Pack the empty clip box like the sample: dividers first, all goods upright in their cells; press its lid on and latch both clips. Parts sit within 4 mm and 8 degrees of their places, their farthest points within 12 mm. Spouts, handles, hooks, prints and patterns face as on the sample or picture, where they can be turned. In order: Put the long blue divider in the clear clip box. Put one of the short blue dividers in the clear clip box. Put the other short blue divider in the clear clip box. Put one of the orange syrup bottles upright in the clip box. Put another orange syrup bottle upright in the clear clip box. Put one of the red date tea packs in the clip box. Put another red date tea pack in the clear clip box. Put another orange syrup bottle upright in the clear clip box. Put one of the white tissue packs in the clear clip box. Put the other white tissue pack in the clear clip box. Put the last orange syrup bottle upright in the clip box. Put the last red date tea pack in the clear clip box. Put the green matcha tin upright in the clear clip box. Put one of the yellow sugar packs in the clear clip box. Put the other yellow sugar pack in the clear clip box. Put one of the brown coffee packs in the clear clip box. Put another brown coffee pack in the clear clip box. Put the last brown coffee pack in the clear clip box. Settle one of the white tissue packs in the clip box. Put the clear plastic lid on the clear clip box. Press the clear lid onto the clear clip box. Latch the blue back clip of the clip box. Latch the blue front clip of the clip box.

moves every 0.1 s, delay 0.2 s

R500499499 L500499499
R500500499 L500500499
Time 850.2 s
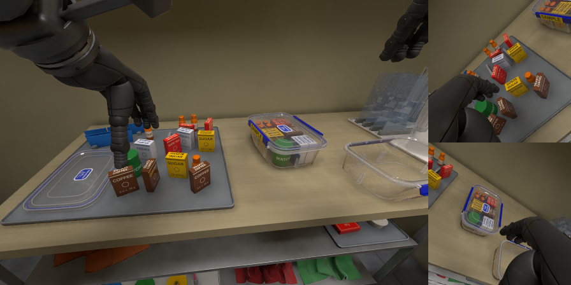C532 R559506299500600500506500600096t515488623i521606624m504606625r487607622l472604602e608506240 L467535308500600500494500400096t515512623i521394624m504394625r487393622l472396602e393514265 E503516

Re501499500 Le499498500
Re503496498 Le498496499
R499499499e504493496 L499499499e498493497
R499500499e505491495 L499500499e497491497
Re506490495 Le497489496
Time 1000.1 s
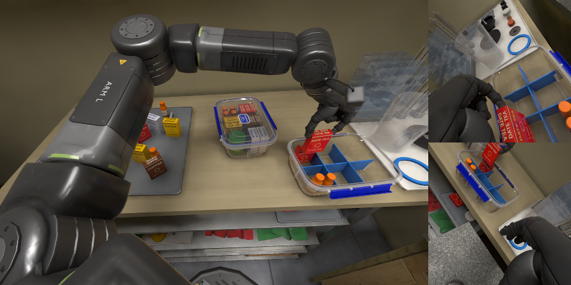C547 R640578259500600500456500590096t515488623i521606624m504606625r487607622l472604602e622549172 L567581331500600500402500479038t514496624i521429626m506457574r490460566l478461560e464529335 E534543

L498499500
hold
hold
L499500499500500501500
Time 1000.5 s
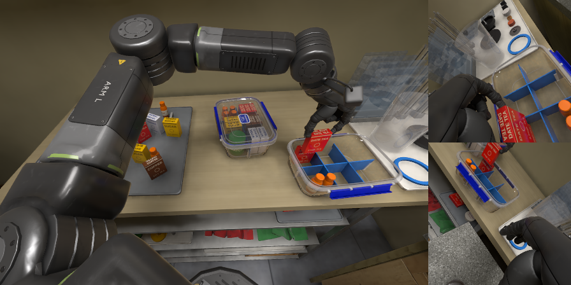C547 R640578259500600500456500590096t515488623i521606624m504606625r487607622l472604602e622549172 L566581331500600500402500479038t514496624i521429626m506457574r490460566l478461560e464529335 E534543

L500502499500501502500
L500504498500501503500
L500506499499501502500
L499510499
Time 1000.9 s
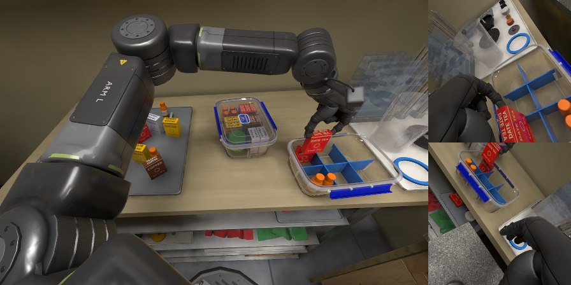C547 R640578259500600500456500590096t515488623i521606624m504606625r487607622l472604602e622549172 L567582331498600500402498479038t514496624i521429626m506457574r490460566l478461560e465529335 E534543

L498516500
L498523500
L498528501
L499530501e503511502
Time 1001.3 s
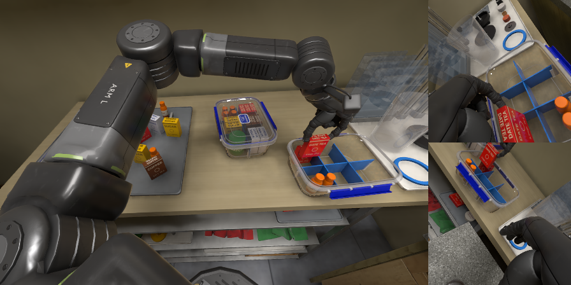C547 R640578259500600500456500590096t515488623i521606624m504606625r487607622l472604602e622549172 L567588331497600499402497480038t514496624i521429626m506457574r490460566l478461560e466532336 E534543

L498530501
L499524501
L498517500
L499507500501500500500
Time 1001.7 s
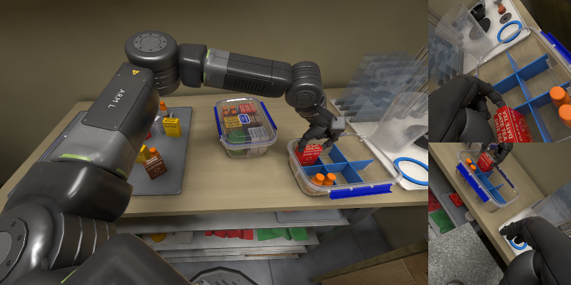C547 R640578259500600500456500590096t515488623i521606624m504606625r487607622l472604602e622549172 L566599331497600499402497480038t514496624i521429626m506457574r490460566l478461560e467537336 E534543

hold
hold
hold
L499499500
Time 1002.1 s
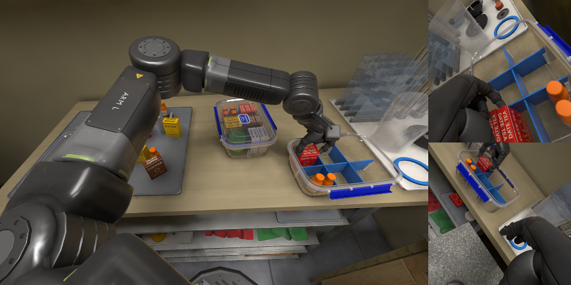C547 R640578259500600500456500590096t515488623i521606624m504606625r487607622l472604602e622549172 L566601331497600500402497480038t514496624i521429626m506457574r490460566l478461560e467538336 E534543

hold
hold
L499499500
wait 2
L499499500t500498500i500499500
L499500500t500499500i500501500
Lt500501500i500499500
Lt500502500i500499500
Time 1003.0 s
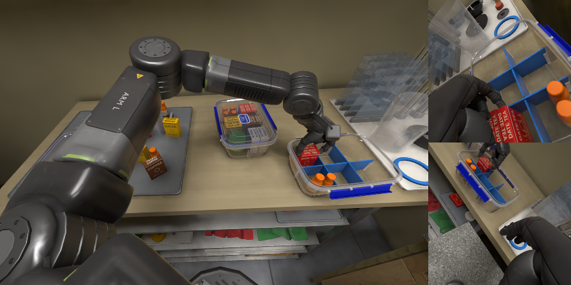C547 R640578259500600500456500590096t515488623i521606624m504606625r487607622l472604602e622549172 L567601331497600500402497480039t514496624i521428626m506457574r490460566l478461560e467538336 E534543

Lt500503500i500498500
L499497499t500503500i500497500
L499491499i499490500
L499483499t501499500i497489500
L498472500t501496501i496491500
L495463502t501494501i496495500
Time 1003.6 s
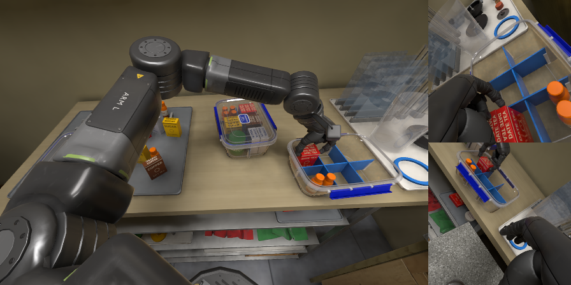C547 R640578259500600500456500590096t515488623i521606624m504606625r487607622l472604602e622549172 L567600331497600500402497480046t514500624i520421626m506457574r490460566l478461560e467537336 E534543

Re500501500 L486458508500497500500t500494500e486479498
L473461516500493500500e473481499
L458474526500488500500t500498500e460485500
L446487534500484500500e451494501
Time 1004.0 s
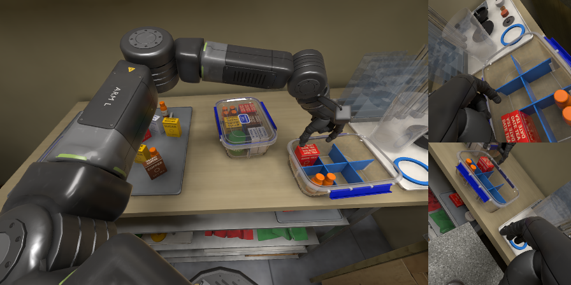C547 R640578259500600500456500590096t515488623i521606624m504606625r487607622l472604602e622550172 L564587333497600500403497478043t515494624i516414626m506457574r490460566l478461560e462530336 E534543

L440496538500483500500e447501500
L440497539500483499500e447503497
L440498538500483500500e448504494
L440498538500483500500e451507492
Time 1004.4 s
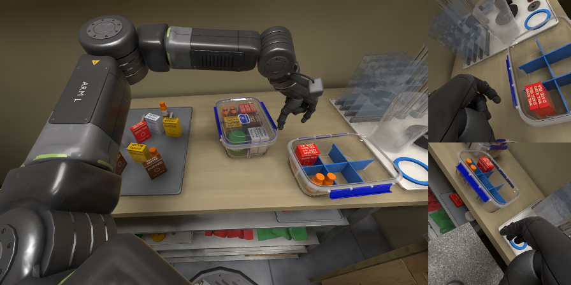C547 R640578259500600500456500590096t515488623i521606624m504606625r487607622l472604602e622550172 L545582346498600500409498459043t515493625i516414626m506457574r490460566l478461560e442530336 E534543

L440497538500483500500e453508490
L440499537500483500500e457508488
L439499538500482500500e458508486
L440499538501482500500
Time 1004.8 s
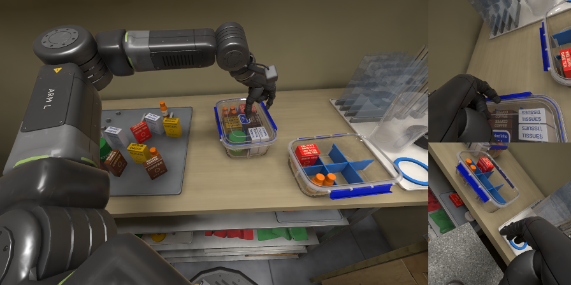C547 R640578259500600500456500590096t515488623i521606624m504606625r487607622l472604602e622550172 L523582360498600499420498440042t515493625i516414626m506457574r490460566l478461560e424532332 E534543

L440498539501482500500
L441499538501483500500
L441499538500483500500
L441500537500483500500e478508487
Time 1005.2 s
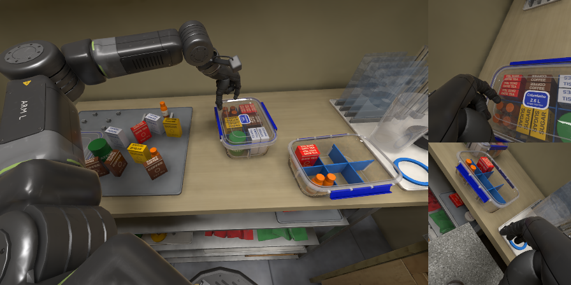C547 R640578259500600500456500590096t515488623i521606624m504606625r487607622l472604602e623550172 L501582375499600499436499423042t515493625i516414626m506457574r490460566l478461560e411537327 E534543

L440500538501483500500e480505487
L440500538501483500500
L441500538501483500500
L441502537500482500500
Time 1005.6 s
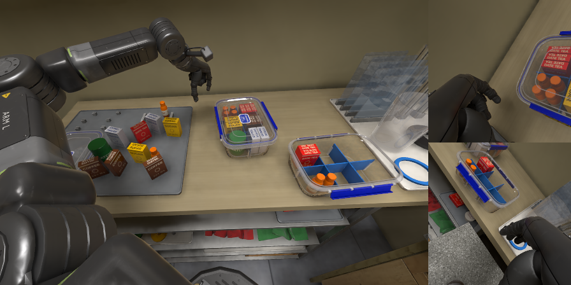C547 R640578259500600500456500590096t515488623i521606624m504606625r487607622l472604602e623550172 L479581389500600499455499411042t515493625i516414626m506457574r490460566l478461560e403539322 E534543

L442502536501483500500
L445501535501484500500
L451502531501486501500
L459504526501488501500
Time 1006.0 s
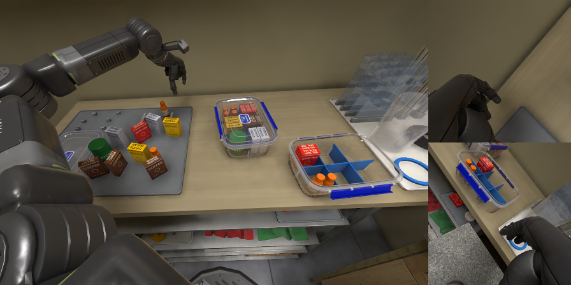C547 R640578259500600500456500590096t515488623i521606624m504606625r487607622l472604602e623550172 L457582404501600500476500403042t515493625i516414626m506457574r490460566l478461560e400542320 E534543

L474508517501492500500
L486511509501495500500e501500500
L496508502
L499503500
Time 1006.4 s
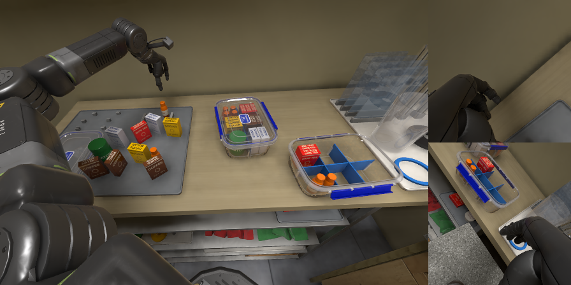C547 R640578259500600500456500590096t515488623i521606624m504606625r487607622l472604602e623550171 L443585413501600500490500401042t515493625i516414626m506457574r490460566l478461560e401543321 E534543

hold
hold
hold
hold
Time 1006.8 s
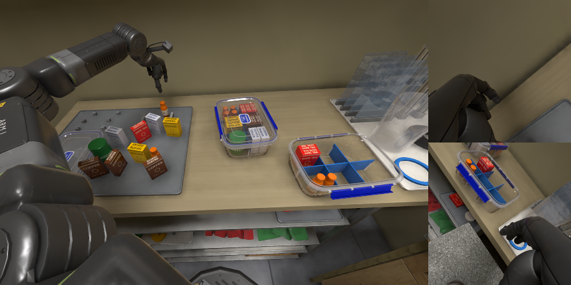C547 R640578259500600500456500590096t515488623i521606624m504606625r487607622l472604602e623550172 L442587413500600501491501400042t515493625i516414626m506457574r490460566l478461560e400543321 E534543

L501498498
hold
hold
L500499499
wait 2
L499499496t500496500i499503500
L498500493t500490500i499509500
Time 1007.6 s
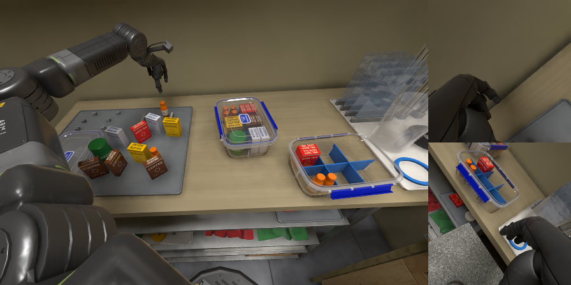C547 R640578259500600500456500590096t515488623i521606624m504606625r487607622l472604602e623550172 L443587413500600501491501400042t515493625i516414626m506457574r490460566l478461560e400543321 E534543

L497501489500499500500t500489500i500510500
L497502486t500490500i500510500
L496502482500499500500t500491500
L495504480500499500500t500492500i500507500
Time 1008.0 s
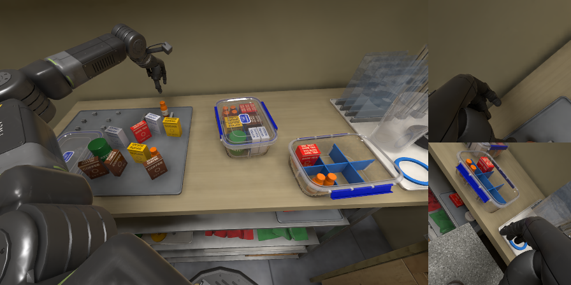C547 R640578259500600500456500590096t515488623i521606624m504606625r487607622l472604602e623550172 L442587410500600500492500400029t515483625i515423626m506457574r490460566l478461560e398544318 E534543

L495508483t500497500i500506500
L497513489499499500500t500500499i500503499
L498515493t500495499i500508498m500500499r500500499l501500499
L499514496t500498500i500501500m499500500r500500499l501500500
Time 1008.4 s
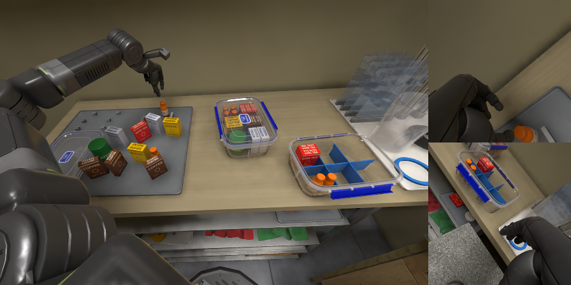C547 R640578259500600500456500590096t515488623i521606624m504606625r487607622l472604602e623550172 L440590404500600501493501400017t515476625i515430626m506457574r490460566l478461560e393547315 E534543

L499511497m499500500r500499500
L500509498m500500501r500500501
hold
hold
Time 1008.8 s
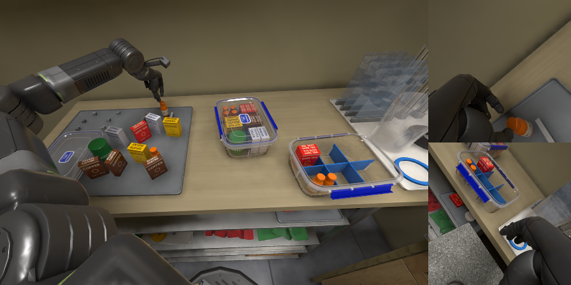C547 R640578259500600500456500590096t515488623i521606624m504606625r487607622l472604602e623550172 L440595403500600500493500400015t515474624i515432626m506457574r490460566l479461560e392548314 E534543

hold
L500504500
L500508500
L500512500
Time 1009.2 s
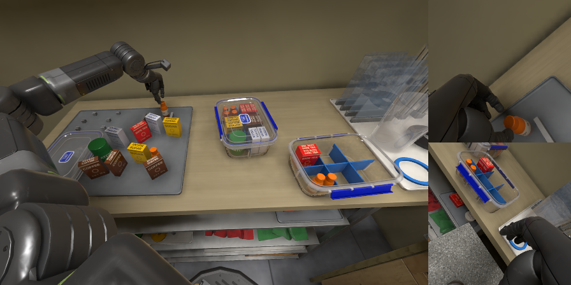C547 R640578259500600500456500590096t515488623i521606624m504606625r487607622l472604602e623550172 L440596403500600500493500400015t515474624i515432626m506457575r490460567l479461560e392548314 E534543

L501511500
hold
L500502499
hold
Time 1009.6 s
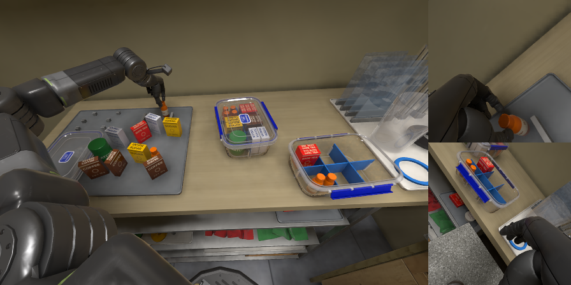C547 R640578259500600500456500590096t515488623i521606624m504606625r487607622l472604602e623550172 L440601403500600500493500400015t515474624i515432626m506457575r490460567l479461560e393548314 E534543

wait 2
L500499500i502504501
hold
Li502504501
Li502504500
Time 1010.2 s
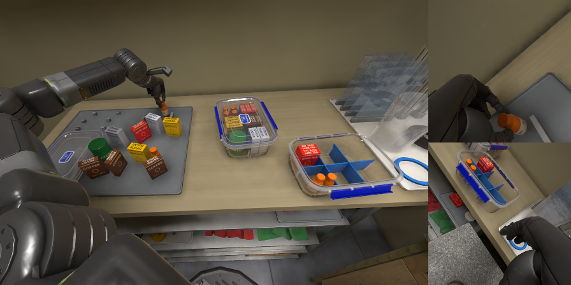C547 R640578259500600500456500590096t515488623i521606624m504606625r487607622l472604602e623550172 L440601403500600500493500400014t515474624i516433627m506457575r490460567l479461560e393549314 E534543

Li502505500
Li502506499
Li502506499
Li501506499
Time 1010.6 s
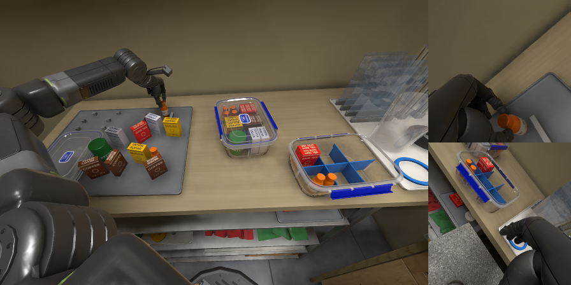C547 R640578259500600500456500590096t515488623i521606624m504606625r487607622l472604602e623550172 L440601403500600500493500400012t515474624i519439627m506457575r490460567l479461560e393549314 E534543

Li501507498
Li501508498
hold
hold
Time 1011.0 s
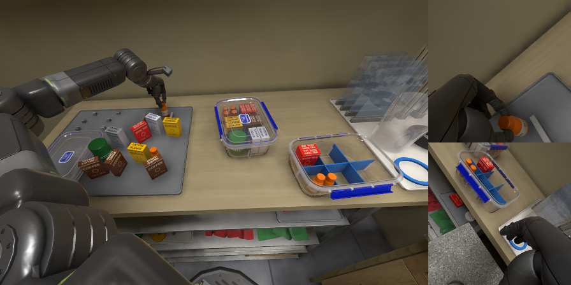C547 R640578259500600500456500590096t515488623i521606624m504606625r487607622l472604602e623550172 L440601403500600500493500400011t515476625i521444626m506457575r490460567l479461560e393549314 E534543

L500493499t501496499i500504498
L500485499
L500471500
L500461500
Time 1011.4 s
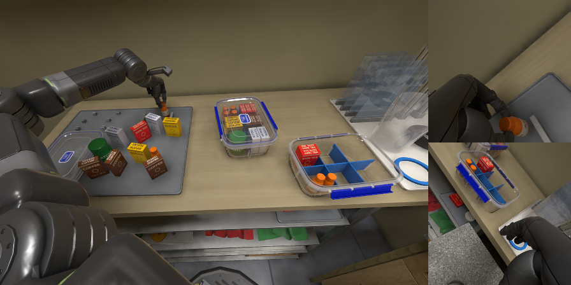C547 R640578259500600500456500590096t515488623i521606624m504606625r487607622l472604602e623550172 L440599403500600500493500400011t515477625i522446626m506457575r490460567l479461560e392548314 E534543

L500452499
L503451497
L515457490500502500500e505488502
L530466480500504500500
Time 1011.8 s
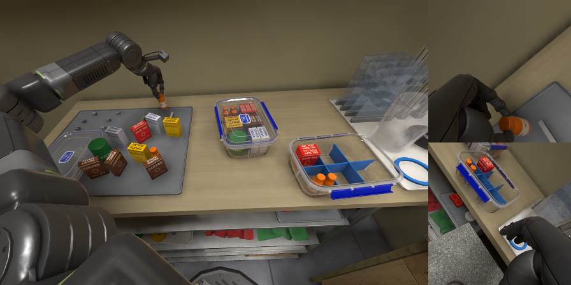C547 R640578259500600500456500590096t515488623i521606624m504606625r487607622l472604602e623550172 L440585403500600500493500400011t515477624i523445625m506457575r490460567l479461560e393546314 E534543

L545480470500506500500
L554489463499507501500
L558496460499508501500
L559497460498508500500e513489510
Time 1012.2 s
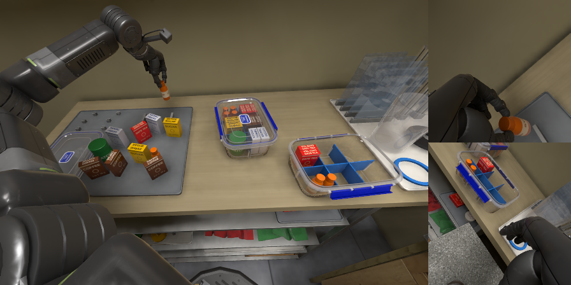C547 R640578259500600500456500590096t515488623i521606624m504606625r487607622l472604602e623550172 L452574395500600500488500401011t515477624i523445625m506457575r490460567l479461560e395543316 E534543

L559498460498508500500e517485512
L559498460499508500500e521483514
L559498459499509500500e526483516
L558498460499508500500e528481516
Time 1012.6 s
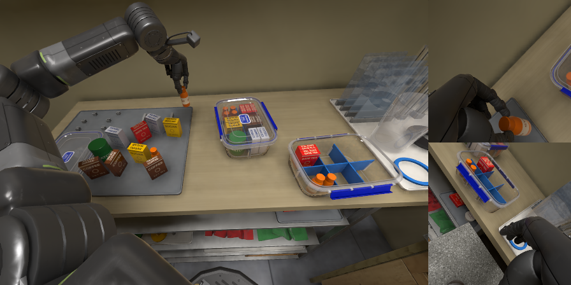C547 R640578259500600500456500590096t515488623i521606624m504606625r487607622l472604602e623550172 L474573380499600499478498403011t515477624i523445625m506457575r490460567l479461560e401538320 E534543

L558498461498508500500
L558499461499508500500
L559499460499509500500
L559500460499508500500e546480515
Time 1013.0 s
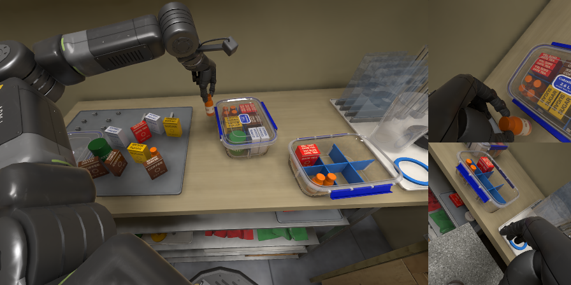C547 R640578259500600500456500590096t515488623i521606624m504606625r487607622l472604602e623550172 L496573365498600498468497405011t515477624i523445625m506457575r490460567l479461560e413531327 E534543

L558499460499508500500e549481513
L558500460499508500500e553481510
L558500460499508500500e556484508
L557500461499508500500e558485504
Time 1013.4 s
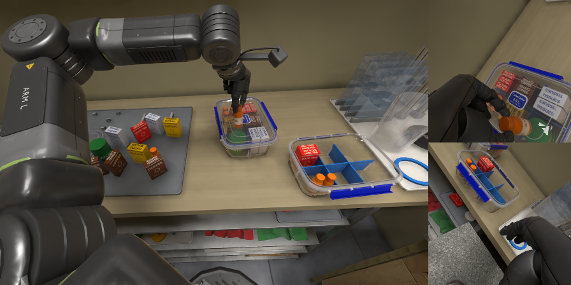C547 R640578259500600500456500590096t515488623i521606624m504606625r487607622l472604602e623550172 L518573350497600497458496409011t515477624i523445625m506457575r490460567l479461560e432524332 E534543

L557500461499508500500e559488501
L556501461499508500500e559490497
L556500461499508500500
L553502463499508500500
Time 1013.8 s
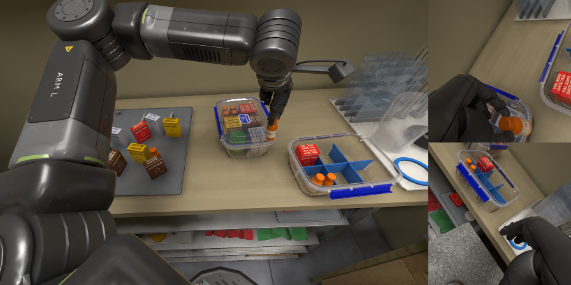C547 R640578259500600500456500590096t515488623i521606624m504606625r487607622l472604602e622550172 L540574335496600496448494414011t515477624i523445625m506457575r490460567l479461560e454519332 E534543

L545507469499507500500
L534513476499505499500
L519517486500503499500
L507516494e510505499
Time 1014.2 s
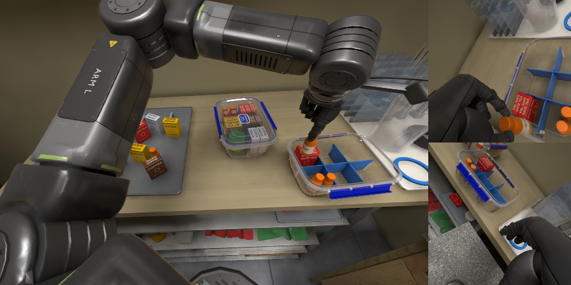C547 R640578259500600500456500590096t515488623i521606624m504606625r487607622l472604602e622550172 L559576322494600495440493420011t515477624i523445625m506457575r490460567l479461560e472519330 E534543

L499511499
hold
hold
hold
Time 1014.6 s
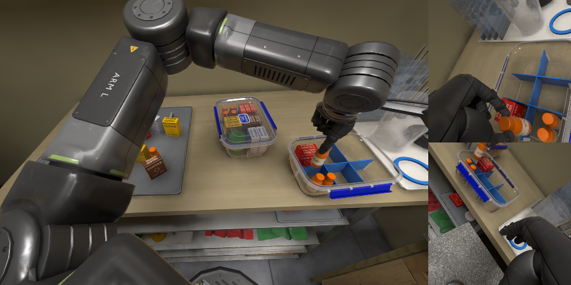C547 R639578259500600500456500590096t515488623i521606624m504606625r487607622l472604602e622550172 L563581319495600495439493421011t515477624i523445625m506457575r490460567l479461560e475521329 E534543

hold
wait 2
L497499501
hold
hold
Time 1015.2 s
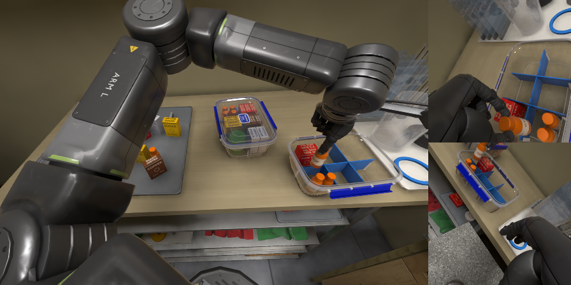C547 R639578259500600500456500590096t515488623i521606624m504606625r487607622l472604602e622550172 L563581319495600495439493421011t515477624i523445625m506457575r490460567l479461560e475521329 E534543

hold
L499499499500499500500
L498499499500498500500
L498499499500497500500
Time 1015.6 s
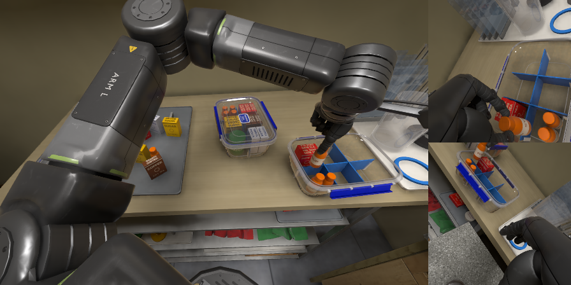C547 R639578259500600500456500590096t515488623i521606624m504606625r487607622l472604602e622550172 L562581319495600495439493421011t515477624i523445625m506457575r490460567l479461560e475521329 E534543

L498499499500497500500
L499500499500496501500
L498500499500496501500
L498500499
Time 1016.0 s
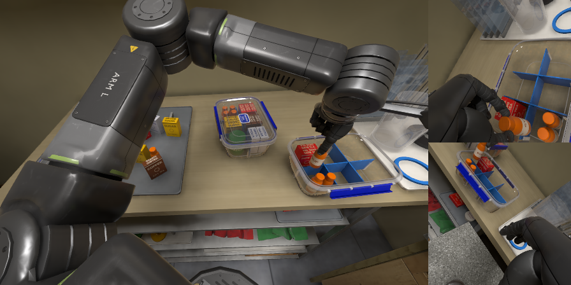C547 R639578259500600500456500590096t515488623i521606624m504606625r487607622l472604602e622550172 L562581319495600495442493419011t515477624i523445625m506457575r490460567l479461560e476520329 E534543

L498500499500497500500
L498500499500497500500
L499500499501496500500
L499501499501497500500
